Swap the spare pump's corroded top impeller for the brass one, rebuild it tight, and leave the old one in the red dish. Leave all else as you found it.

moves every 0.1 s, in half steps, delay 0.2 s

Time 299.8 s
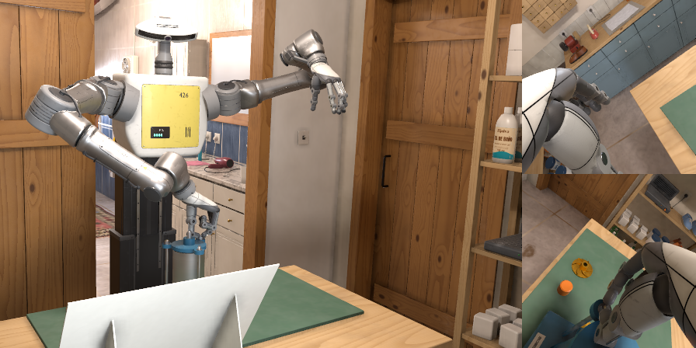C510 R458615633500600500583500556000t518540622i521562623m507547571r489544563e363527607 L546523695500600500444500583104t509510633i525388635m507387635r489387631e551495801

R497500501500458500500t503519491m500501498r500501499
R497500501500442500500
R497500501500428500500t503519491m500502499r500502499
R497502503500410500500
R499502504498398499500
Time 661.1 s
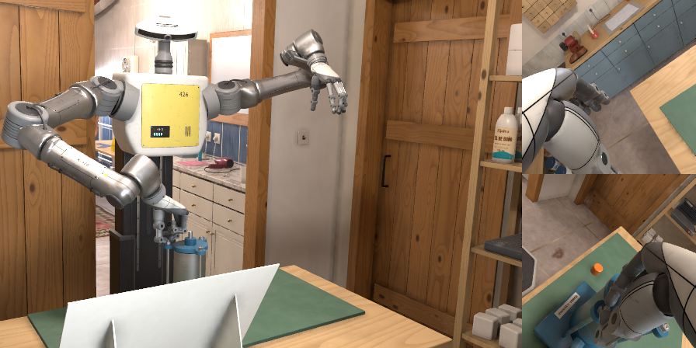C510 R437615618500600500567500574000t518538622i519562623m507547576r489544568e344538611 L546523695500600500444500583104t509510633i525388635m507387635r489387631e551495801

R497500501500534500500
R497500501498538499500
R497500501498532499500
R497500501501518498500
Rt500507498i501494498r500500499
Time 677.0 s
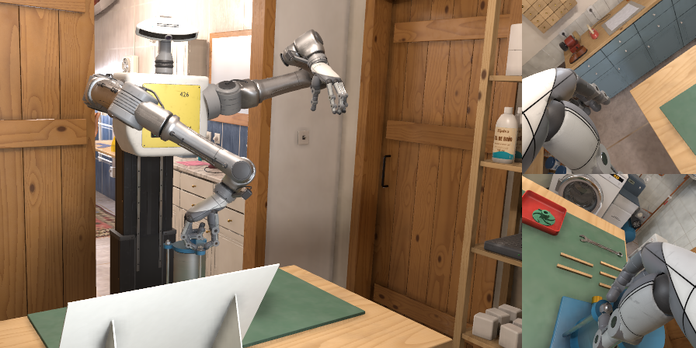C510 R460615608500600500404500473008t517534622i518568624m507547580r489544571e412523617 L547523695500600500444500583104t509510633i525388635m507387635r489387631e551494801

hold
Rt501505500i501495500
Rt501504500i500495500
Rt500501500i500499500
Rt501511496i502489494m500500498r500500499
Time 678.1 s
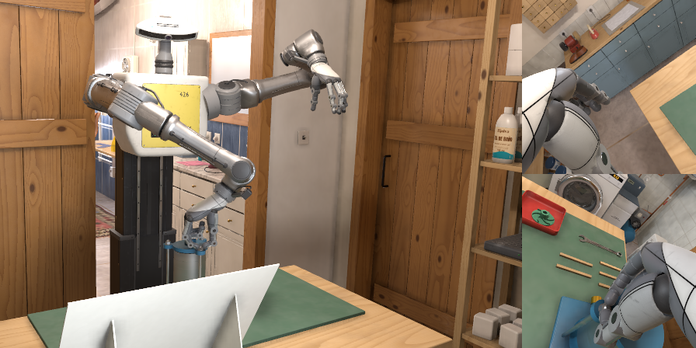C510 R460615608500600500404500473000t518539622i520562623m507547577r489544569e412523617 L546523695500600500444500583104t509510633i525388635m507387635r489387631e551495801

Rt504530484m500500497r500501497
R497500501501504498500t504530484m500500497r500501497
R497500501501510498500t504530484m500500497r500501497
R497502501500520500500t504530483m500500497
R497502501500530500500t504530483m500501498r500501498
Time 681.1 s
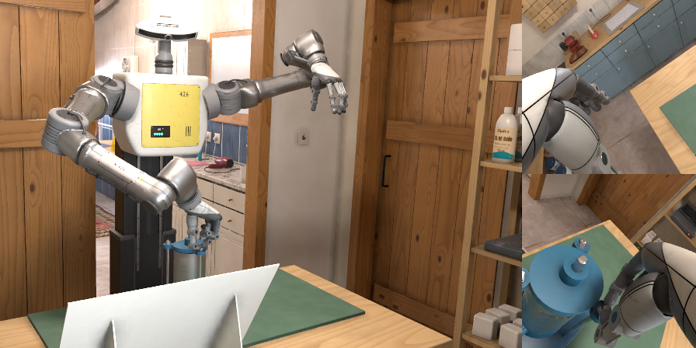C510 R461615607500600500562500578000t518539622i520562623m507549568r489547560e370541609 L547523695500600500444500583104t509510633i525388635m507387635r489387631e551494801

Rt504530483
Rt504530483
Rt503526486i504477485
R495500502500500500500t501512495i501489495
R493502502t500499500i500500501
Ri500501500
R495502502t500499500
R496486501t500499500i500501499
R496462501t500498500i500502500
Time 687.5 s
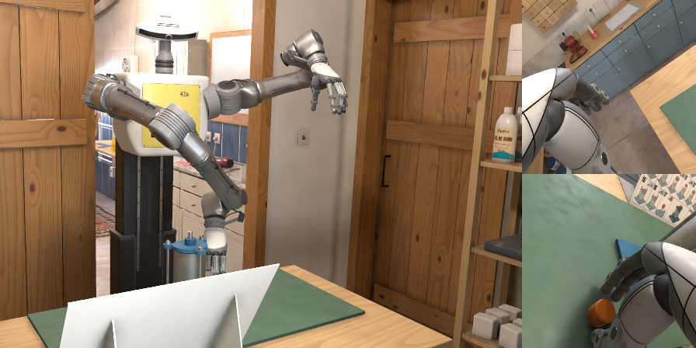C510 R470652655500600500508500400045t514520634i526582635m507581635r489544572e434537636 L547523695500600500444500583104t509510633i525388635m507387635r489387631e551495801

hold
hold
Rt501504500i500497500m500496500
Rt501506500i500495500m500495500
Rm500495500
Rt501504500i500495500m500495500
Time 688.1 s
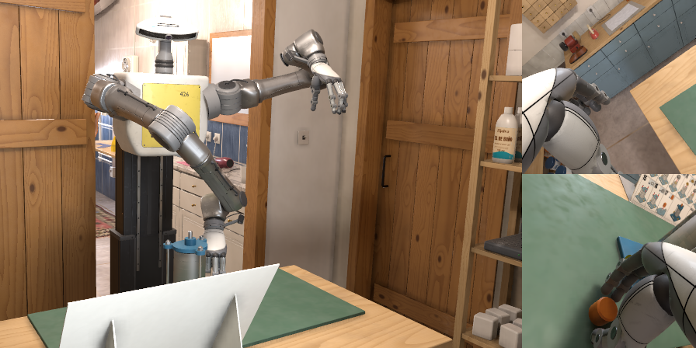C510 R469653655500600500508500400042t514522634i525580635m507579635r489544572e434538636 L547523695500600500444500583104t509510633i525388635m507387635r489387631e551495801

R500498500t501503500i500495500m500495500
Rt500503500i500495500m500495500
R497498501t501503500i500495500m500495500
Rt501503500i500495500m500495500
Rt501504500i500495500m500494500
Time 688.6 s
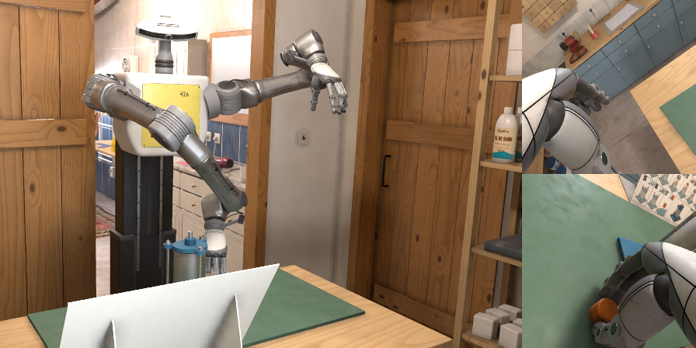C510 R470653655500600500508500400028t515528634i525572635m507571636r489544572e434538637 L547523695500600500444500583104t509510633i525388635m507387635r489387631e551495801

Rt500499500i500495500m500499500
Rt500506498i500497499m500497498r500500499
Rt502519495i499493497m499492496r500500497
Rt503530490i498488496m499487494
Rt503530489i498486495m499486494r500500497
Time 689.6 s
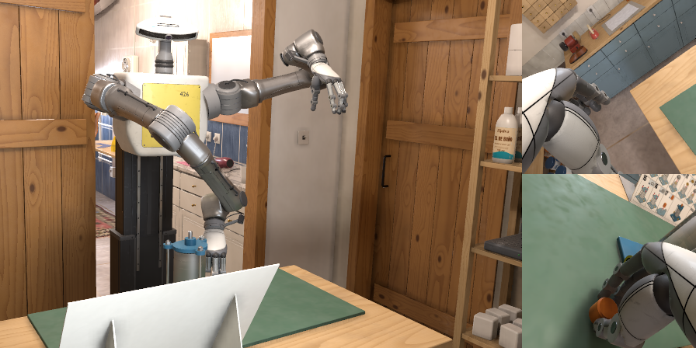C510 R470653655500600500508500400019t516532633i526569635m506567635r489544566e434538637 L547523695500600500444500583104t509510633i525388635m507387635r489387631e551495801

Rt502528489r500501497
R497496501t502528489r500501497
R497492501t502528489
R498490499t502528490r500501498
R498478499t502528490r500501499
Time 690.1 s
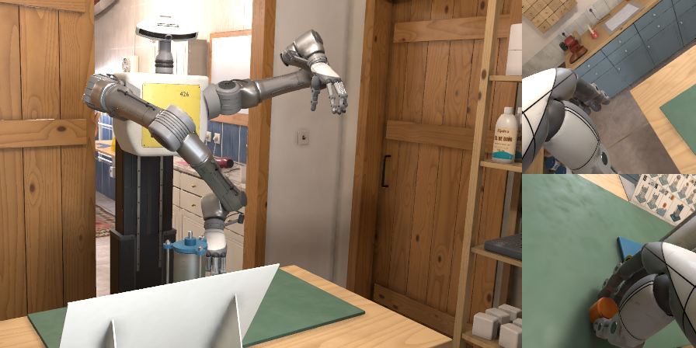C510 R470653656500600500508500400019t516532633i526569635m506567635r489545561e434538637 L547523695500600500444500583104t509510633i525388635m507387635r489387631e551495801

R497458501t502528490
R496434501t502528489
R496412499t501528489
R497396501t501529489
R497388501t501528490
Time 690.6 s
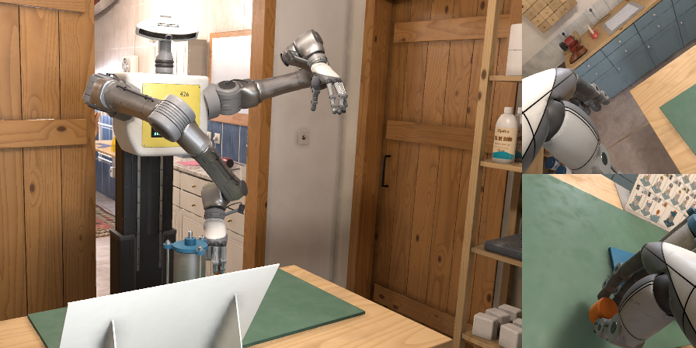C510 R470642655500600500508500400019t516532634i526569635m506566635r489546560e434531635 L547523695500600500444500583104t509510633i525388635m507387635r489387631e551495801

R497386501t501528490
R496384499t501528490
R493386491t501528490
R485392476t501529489
R472410452t501529489
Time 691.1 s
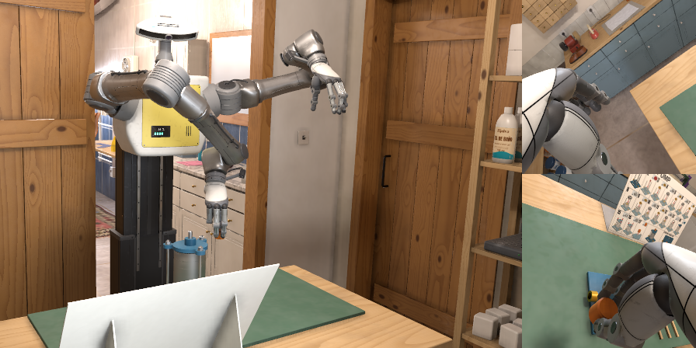C510 R470613655501600500508500400019t516532634i526568635m506566635r489546560e431508631 L547523695500600500444500583104t509510633i525388635m507387635r489387631e551495801

R458438426t501529489m501486494
R449466410t500529489
R446484400t500529489
R447494403t500529489
R450498408t500529489
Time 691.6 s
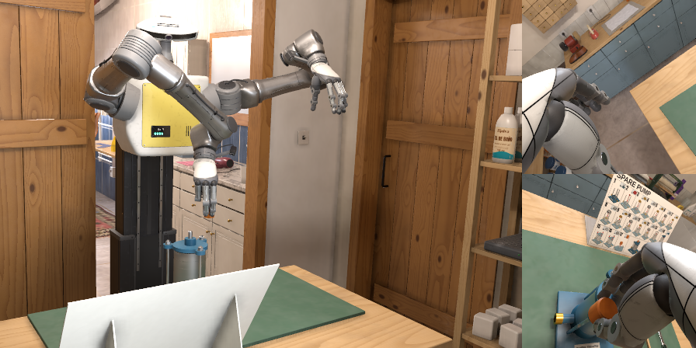C510 R461596639500600500508500400019t516532634i526568635m508567635r489546560e413490622 L546523695500600500444500583104t509510633i525388635m507387635r489387631e551495801

R460506428t500529489
R475520457t500529489
R488522481t500529489
R494512494t500529489
Rt500529489
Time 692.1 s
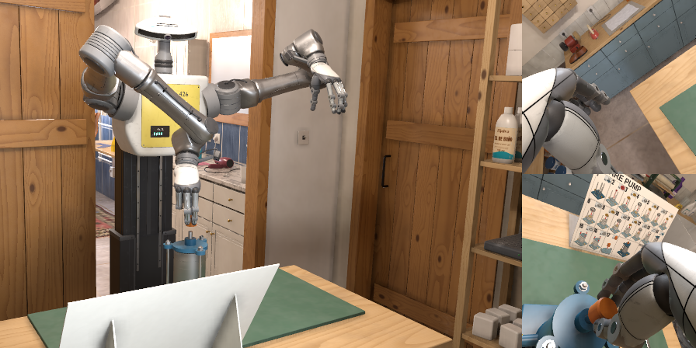C510 R452598621500600500508500400019t516532634i526568635m508567636r489546560e395489615 L546523695500600500444500583104t509510633i525388635m507387635r489387631e551495801

Rt500529489
Rt500529489
R497500501t500529489
R498504499t500529489
R500506500t500528489
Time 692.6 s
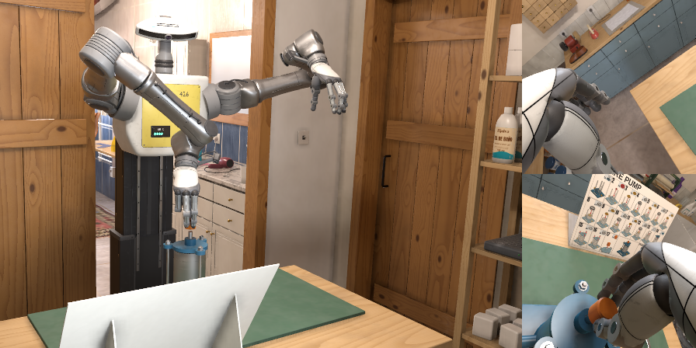C510 R451600620500600500508500400019t516532634i526568635m508567636r489546560e395490615 L547523695500600500444500583104t509510633i525388635m507387635r489387631e551495801

R497508501t500528489
R497508501t500529489
R497508501t500529489
R497506501t500528489
R496506501t500528489
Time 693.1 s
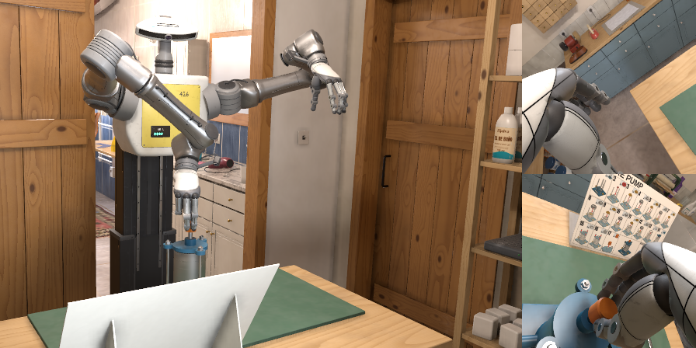C510 R452602620500600500508500400019t516532634i526568635m508567636r489546560e395492614 L547523695500600500444500583104t509510633i525388635m507387635r489387631e551495801

R496506501t500528489e508502503
Rt500528489
Rt500528490
Rt500528490
Rt500528490
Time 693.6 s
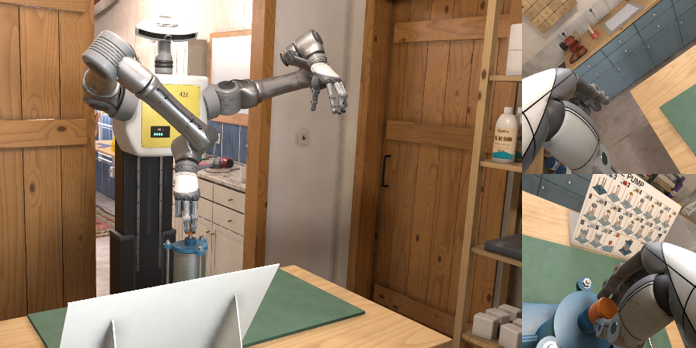C510 R452603619500600500508500400019t516532633i526568635m508567636r489546560e397492615 L547523695500600500444500583104t509510633i525388635m507387635r489387631e551495801

R497502503t500528489
R497508503t500528489
R497512503t500528490
R497516503t500528490
R497516501t500528490
R497518501t500528490
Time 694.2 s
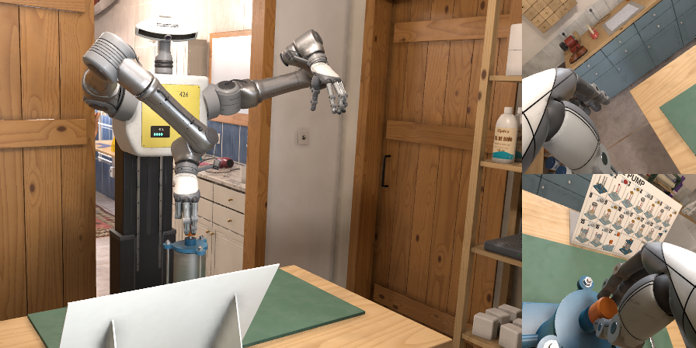C510 R452605619500600500508500400019t516532633i526568635m508567635r489546560e397493614 L546523695500600500444500583104t509510633i525388635m507387635r489387631e551495801

R497518503t500528489
Rt500528490
Rt500528490
Rt500528490
Rt500528490
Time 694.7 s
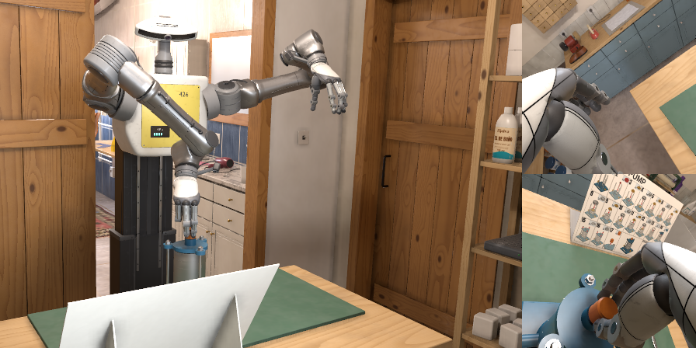C510 R452607619500600499508499400019t516532633i526568635m508567635r489546560e398495614 L546523695500600500444500583104t509510633i525388635m507387635r489387631e551495801

R497506501t500515496i499492498m499493497
R497502501500498500500t500499500i500499500m500499500
Ri500501500m500501500
R496502501
Rt500500499i500501500m500501500
Ri500501500m500501500
R497488503t499496500i500505500m500505500
R497468503t499492501i499509500m500512500r500498505
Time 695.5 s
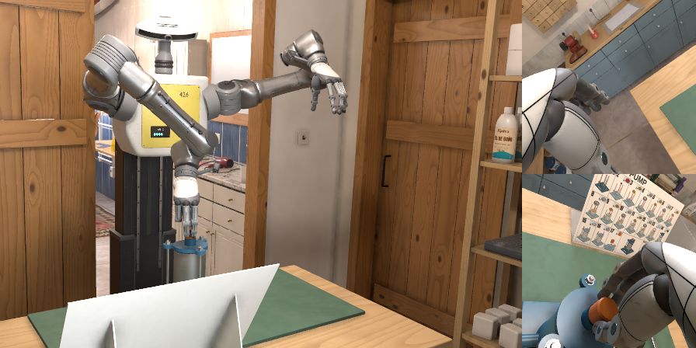C510 R452607619500600499509499400024t515529634i526570635m507568635r489546560e398495614 L547523695500600500444500583104t509510633i525388635m507387635r489387631e551495801

R496446505t498489501i499511500m500515500r500497507
R493428508t498489500i500511500m499514499r500498508
R483422524t499494500m499507500r500499506
R471424541i500504500r500500504
R458430557
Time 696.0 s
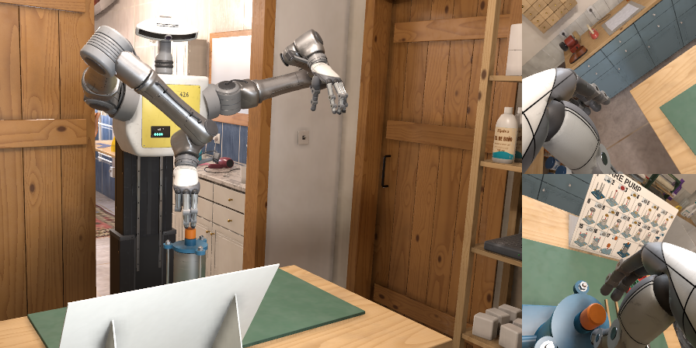C510 R451597620500600499509499400048t513519634i526582636m507584635r489544567e394487615 L547523695500600500444500583104t509510633i525388635m507387635r489387631e551495801

R453436568m500499500e485448518
R453444568502502501500r500500501e489452519
R457452561
R466462547
R475472534
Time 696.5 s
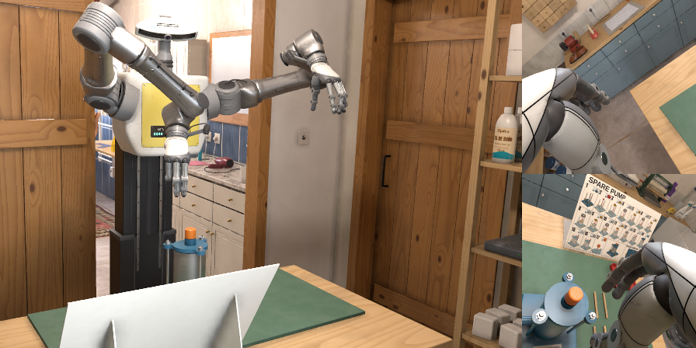C510 R442579635501600499509499400053t513516634i526585635m507586635r489544571e389473620 L546523695500600500444500583104t509510633i525388635m507387635r489387631e551495801

R482484521501500503500
hold
hold
hold
hold
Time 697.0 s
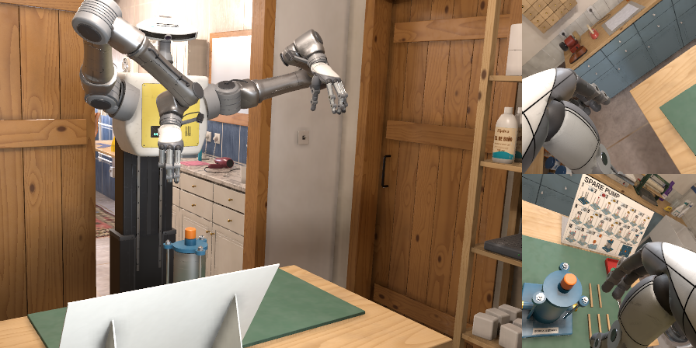C510 R437573642500600500508500400053t513516634i526585635m507586635r489544571e387468622 L546523695500600500444500583104t509510633i525388635m507387635r489387631e551495801

hold
hold
hold
hold
hold
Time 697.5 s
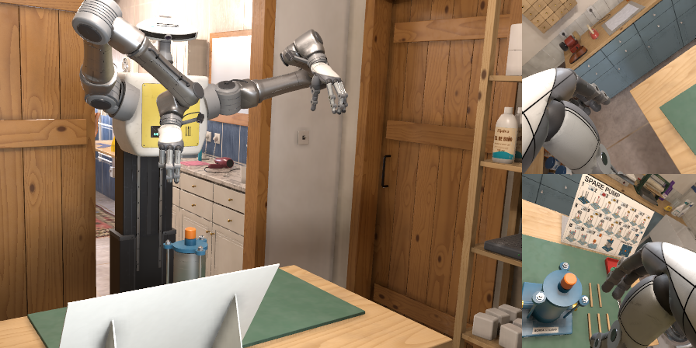C510 R437573642500600500508500400053t513516634i526585635m507586635r489544571e387468622 L546523695500600500444500583104t509510633i525388635m507387635r489387631e551495801

hold
hold
hold
hold
hold
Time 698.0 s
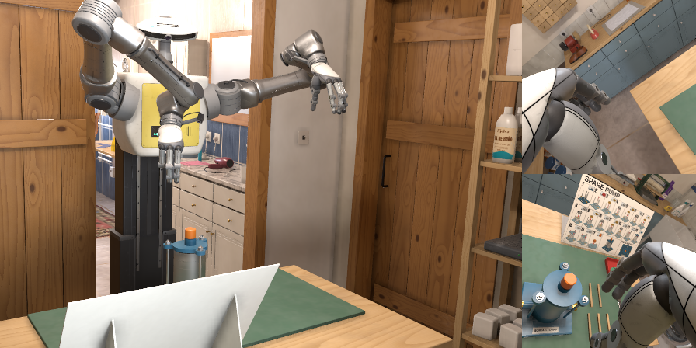C510 R437573642500600500508500400053t513516634i526585635m507586635r489544571e387468622 L546523695500600500444500583104t509510633i525388635m507387635r489387631e551495801

done
